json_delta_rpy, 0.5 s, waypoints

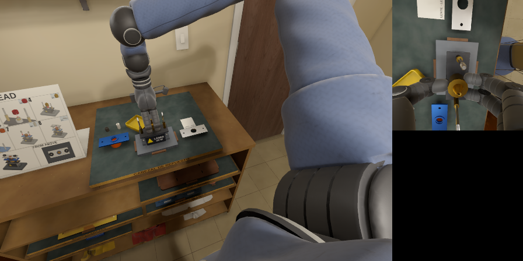R 640 -198 115, -6 2 -100, -96 27 6, 25, tips 0 -26 158, 15 20 160, -15 21 160. Base. Camera 123 -53 588, 58 -41 -70, -57 -82 0

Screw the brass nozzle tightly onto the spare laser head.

{"arm": {"position": {"x": -0.9, "y": -0.4, "z": -3.7}, "rotation": {"roll": -0.4, "pitch": 1.1, "yaw": 6.5}, "grip": 0.07, "thumb": {"thumb_x": 0.0, "thumb_y": 8.7, "thumb_z": -3.6}, "index": {"index_x": 0.0, "index_y": -7.6, "index_z": -3.7}, "middle": {"middle_x": 0.0, "middle_y": -7.8, "middle_z": -3.1}}, "base": {"forward": -0.2, "left": -0.2, "turn_left": 0.0}}
